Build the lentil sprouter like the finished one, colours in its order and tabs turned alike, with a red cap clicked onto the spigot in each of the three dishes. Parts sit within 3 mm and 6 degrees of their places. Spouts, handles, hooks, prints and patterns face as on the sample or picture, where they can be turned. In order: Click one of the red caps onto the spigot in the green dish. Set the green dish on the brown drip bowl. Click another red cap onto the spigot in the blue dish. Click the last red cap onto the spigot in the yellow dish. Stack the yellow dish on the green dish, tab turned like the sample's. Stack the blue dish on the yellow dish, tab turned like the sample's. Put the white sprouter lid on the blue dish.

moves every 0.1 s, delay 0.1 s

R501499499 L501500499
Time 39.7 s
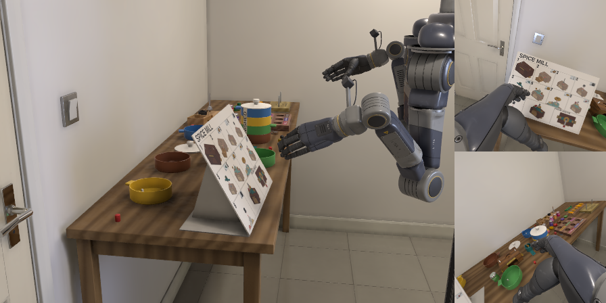C516 R602565722423554466458497591096t515488623i521606624m504606625r487607622l472604602e669612693 L549590576481562576597499525096t515512623i521394624m504394625r487393622l472396602e631616568

L500500499
L498500498499499499500
L493501495498498498500
L487502492497496496500
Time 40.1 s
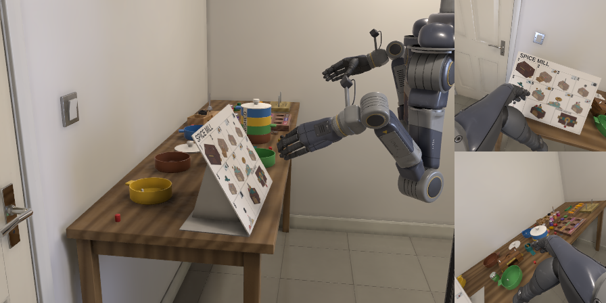C516 R602565722423554466458497591096t515488623i521606624m504606625r487607622l472604602e669611693 L548590575481563575597498526096t515512623i521394624m504394625r487393622l472396602e630616567

L482502489496494495500
L478502486494492494500e481496474
L475501482492489493500e479493468
L472500477489487494500e476490466
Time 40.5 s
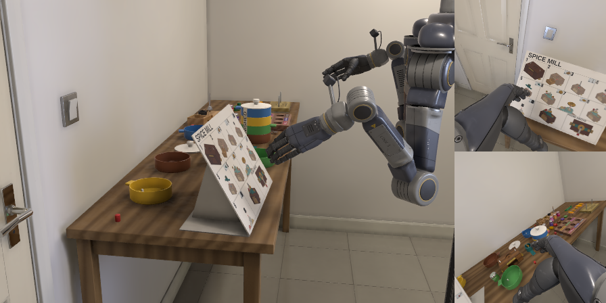C516 R602565722423554466458497591096t515488623i521606624m504606625r487607622l472604602e669611693 L539592570480570568593492536096t515512623i521394624m504394625r487393622l472396602e623615559

L470497474487485495500e474487465
L469494471486483497500e474483463
R501500500 L469490467484481499500e475479463
L471486465483480501500e476476464
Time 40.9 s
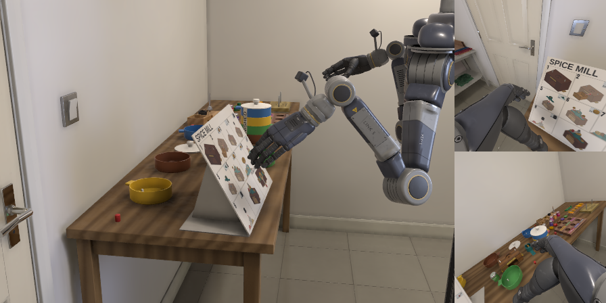C516 R602565722423554466458497591096t515488623i521606624m504606625r487607622l472604602e669611693 L525591557471584546581496558096t515512623i521394624m504394625r487393622l472396602e611609543

L474481464483481504500e479474467
L477478464483482506500e482473469
L480475467483483508500e484473473
L484474471485485509500e487474477
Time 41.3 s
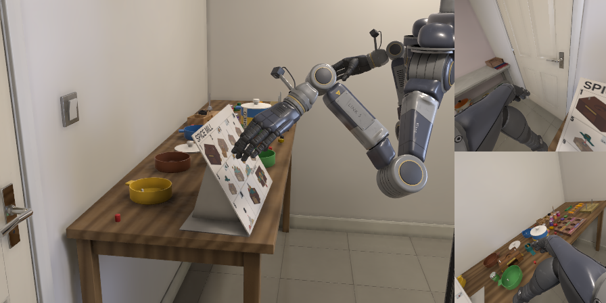C516 R602565722423554466458497591096t515488623i521606624m504606625r487607622l472604602e669611693 L512582540457589513561518577096t515512623i521394624m504394625r487393622l472396602e602597528

L488476476487488508500e490477481
L492480481489491507500e493481486
L495484487492494505500e495487491
L498490493496497503500e497492495
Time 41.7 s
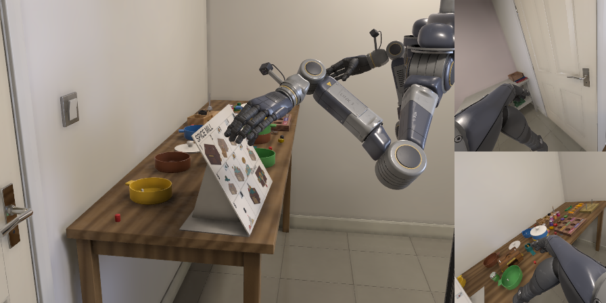C516 R602565722423554466458497591096t515488623i521606624m504606625r487607622l472604602e669612693 L506572529446584488544539581096t515512623i521394624m504394625r487393622l472396602e597587519

hold
hold
L501500501
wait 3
L502499500
hold
L502499500
L502499500
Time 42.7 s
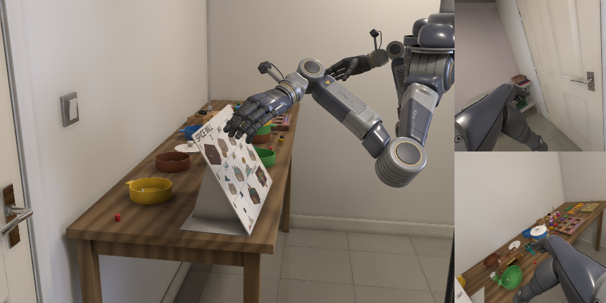C516 R602565722423554466458497591096t515488623i521606624m504606625r487607622l472604602e669611693 L506571528445582486542542581096t515512623i521394624m504394625r487393622l472396602e596585518

hold
hold
L501482500
L501465500
L501463501e481476495
